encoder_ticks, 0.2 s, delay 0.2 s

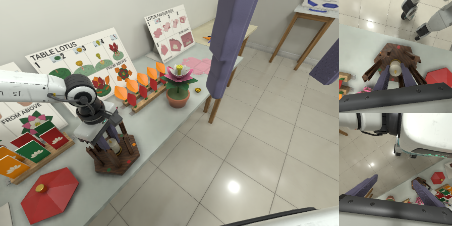R joints -31 139 85 110 -35 105 -105, 263 -155 449, 0 0 -100, 0 100 0, 128. L joints 106 29 -126 103 -80 61 -51, 444 145 67, 0 0 -100, -89 46 0, 37. Torso joints 377. Base. Camera 147 -14 544, 65 -12 -75, -18 -98 0
1698,3633,3016,3301,1647,3243,855,128,3259,2382,620,3215,1134,2740,1464,37,377,0,0,2048

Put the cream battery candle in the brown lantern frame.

1698,3632,3016,3302,1647,3242,855,128,3237,2376,611,3208,1112,2721,1471,0,377,0,0,2048
